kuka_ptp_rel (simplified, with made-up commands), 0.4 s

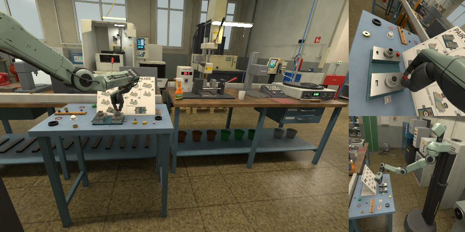R joints 40 45 48 37 -93 -89, 645 -317 937, 0 0 -100, 63 77 0, 2, tips 21 41 148, 22 70 150, 8 54 78, -13 51 70. Torso joints 733. Base. Camera -473 -457 1320, 91 -21 -37, -20 -98 5

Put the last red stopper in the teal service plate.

PTP_REL {A1 0.09, A2 0.19, A3 -0.55, A4 -0.01, A5 0.24, A6 -0.30}
GRIP(0.1)
